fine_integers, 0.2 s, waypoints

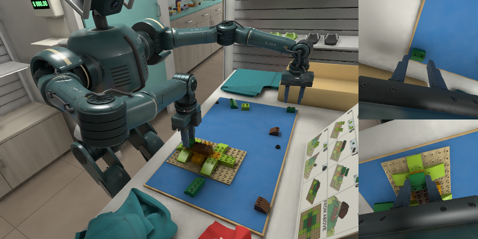R 344 -30 66, 0 1 -100, 1 100 1, 30. L 607 385 64, 0 0 -100, -99 -13 0, 39. Base. Camera 668 -559 543, -47 70 -53, 86 51 -9
34423,-2962,6607,208,31409,195,3037,60684,38455,6442,-23560,20774,-31,3938,0,0,0

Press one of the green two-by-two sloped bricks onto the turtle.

34464,-2907,6224,207,31400,205,38,60686,38460,6444,-23560,20773,-33,3938,-18,16,0
